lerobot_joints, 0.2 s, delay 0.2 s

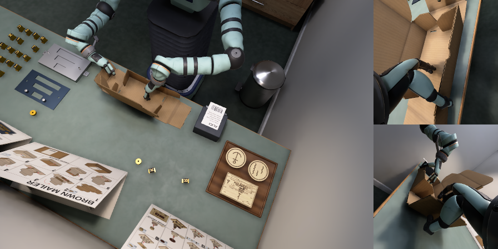R joints 46 20 -3 84 105 -95 -26, 569 -87 43, 10 43 -90, 20 87 44, 31, tips 13 9 91, 13 70 91, 5 36 63. L joints 78 52 -64 96 99 -88 52, 538 141 31, -29 21 -93, -78 51 36, 81, tips 13 6 103, 18 -88 105, 4 -88 104. Torso joints 175. Base. Camera 977 441 1022, -34 -9 -93, -46 88 8
{"right_j1.pos": 45.8, "right_j2.pos": 20.2, "right_j3.pos": -2.9, "right_j4.pos": 84.0, "right_j5.pos": 105.2, "right_j6.pos": -94.8, "right_j7.pos": -26.1, "right_grip.pos": 39, "right_thumb_x.pos": 12.7, "right_thumb_y.pos": 9.2, "right_thumb_z.pos": 91.1, "right_index_x.pos": 12.7, "right_index_y.pos": 69.6, "right_index_z.pos": 91.4, "right_middle_x.pos": 5.4, "right_middle_y.pos": 36.3, "right_middle_z.pos": 62.7, "left_j1.pos": 77.9, "left_j2.pos": 52.3, "left_j3.pos": -64.2, "left_j4.pos": 95.7, "left_j5.pos": 98.8, "left_j6.pos": -88.4, "left_j7.pos": 51.9, "left_grip.pos": 100, "left_thumb_x.pos": 13.4, "left_thumb_y.pos": 5.7, "left_thumb_z.pos": 103.0, "left_index_x.pos": 17.9, "left_index_y.pos": -87.7, "left_index_z.pos": 104.7, "left_middle_x.pos": 3.8, "left_middle_y.pos": -88.2, "left_middle_z.pos": 104.4, "t1.pos": 175.2, "forward.pos": 0.0, "left.pos": 0.0, "turn_left.pos": 0.0}

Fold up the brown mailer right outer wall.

{"right_j1.pos": 44.1, "right_j2.pos": 18.2, "right_j3.pos": 0.5, "right_j4.pos": 82.0, "right_j5.pos": 109.6, "right_j6.pos": -93.1, "right_j7.pos": -32.4, "right_grip.pos": 39, "right_thumb_x.pos": 13.2, "right_thumb_y.pos": 9.4, "right_thumb_z.pos": 90.7, "right_index_x.pos": 13.2, "right_index_y.pos": 69.5, "right_index_z.pos": 91.8, "right_middle_x.pos": 5.4, "right_middle_y.pos": 36.3, "right_middle_z.pos": 63.0, "left_j1.pos": 77.8, "left_j2.pos": 50.9, "left_j3.pos": -65.0, "left_j4.pos": 93.0, "left_j5.pos": 100.4, "left_j6.pos": -89.1, "left_j7.pos": 50.3, "left_grip.pos": 100, "left_thumb_x.pos": 11.9, "left_thumb_y.pos": 5.4, "left_thumb_z.pos": 103.0, "left_index_x.pos": 18.4, "left_index_y.pos": -89.6, "left_index_z.pos": 103.8, "left_middle_x.pos": 3.8, "left_middle_y.pos": -113.2, "left_middle_z.pos": 97.4, "t1.pos": 174.3, "forward.pos": -0.1, "left.pos": -0.1, "turn_left.pos": 0.0}
